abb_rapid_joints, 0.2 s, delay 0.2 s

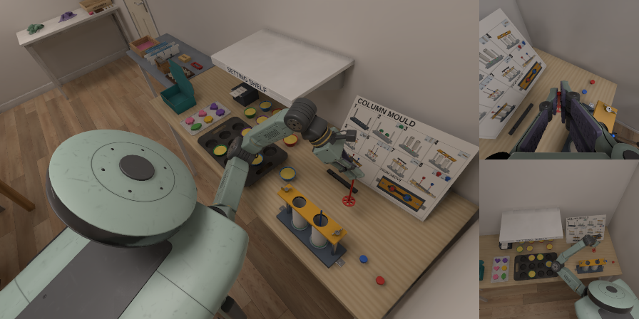R joints -22 89 41 114 79 96 -13, 582 -287 1112, 11 -64 -76, -99 -16 -1, 4. Torso joints 598. Base. Camera 49 -368 1764, 49 48 -73, 54 -82 -18
MoveAbsJ [-22.5,88.7,40.5,113.6,79.2,96.0,-13.3], vmax, fine, tool0;
g_MoveTo 4.2;
Set_torso [598.0];
Set_base [0.0,0.0,0.0];

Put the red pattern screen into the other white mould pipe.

MoveAbsJ [-31.4,93.0,32.9,113.5,62.0,98.8,-6.9], vmax, fine, tool0;
g_MoveTo 0.0;
Set_torso [599.5];
